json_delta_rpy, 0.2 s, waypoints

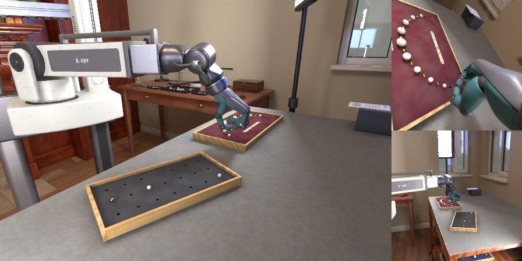R 523 403 37, -6 -9 -99, 54 84 -11, 0, tips 17 38 104, 20 54 103, 7 34 78, -8 30 71, -17 31 63. Camera 998 -50 282, -77 53 -34, 57 82 -2

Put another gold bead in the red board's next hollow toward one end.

{"arm": {"position": {"x": -1.5, "y": 8.4, "z": -24.0}, "rotation": {"roll": 0.4, "pitch": 0.0, "yaw": 2.0}, "thumb": {"thumb_x": -0.1, "thumb_y": 2.1, "thumb_z": -1.3}, "index": {"index_x": 0.6, "index_y": -2.6, "index_z": -1.2}, "middle": {"middle_x": 0.0, "middle_y": 0.0, "middle_z": -0.1}, "ring": {"ring_x": -0.1, "ring_y": -0.2, "ring_z": -2.2}, "little": {"little_x": 0.5, "little_y": -0.1, "little_z": 1.9}}}
